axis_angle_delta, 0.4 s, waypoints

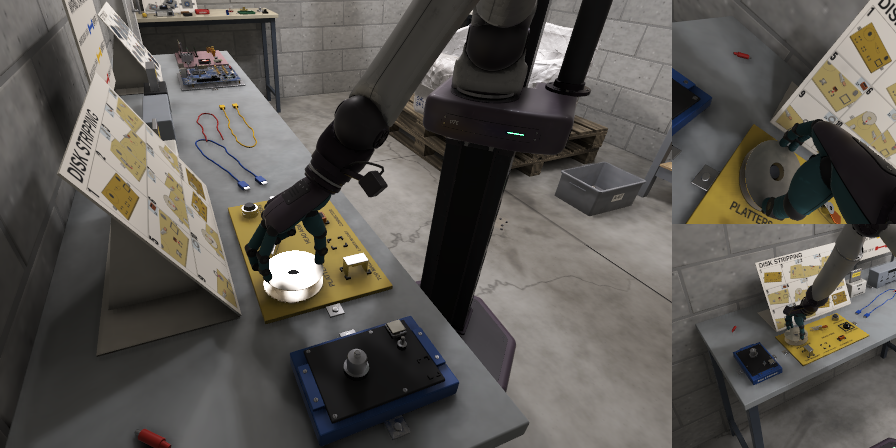R 573 -153 47, 0 0 -100, 77 -64 0, 72, tips 15 3 124, 24 89 125, 6 92 125, -10 42 56, -22 42 51. Base. Camera 966 131 451, -73 -39 -56, -48 88 2

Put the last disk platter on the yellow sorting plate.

position: 0.0 0.0 -0.6; rotation: 0.30 0.40 -0.87 0.1; gripper: 5.7; thumb: 0.1 2.8 -0.2; index: -0.1 -1.3 0.0; middle: 0.0 -1.4 -0.2; ring: 0.0 0.0 0.0; little: 0.0 0.0 0.0
base: 0.0 0.0 0.0
